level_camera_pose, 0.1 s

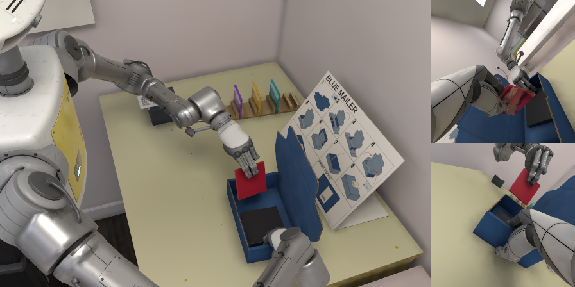R 164 1052 616, -6 97 23, -24 -24 94, 16, tips 16 35 134, 25 67 136, 6 67 135, -11 67 131. L 101 898 786, 48 84 -25, -37 45 81, 3, tips 17 -40 134, 26 -59 135, 8 -59 136, -11 -46 60. Base. Camera 1074, 0 71 71, 100 -1 0
R541763404494597523476476594016t500500500i500500500m500500500r500500500 L525724447548584475463545581003t500500500i500500500m500500500r500500500 B500500500

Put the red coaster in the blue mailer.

R541763404494597523476476594015t500501500 L530727434546582466474548584000t500480492i498510496m498510495
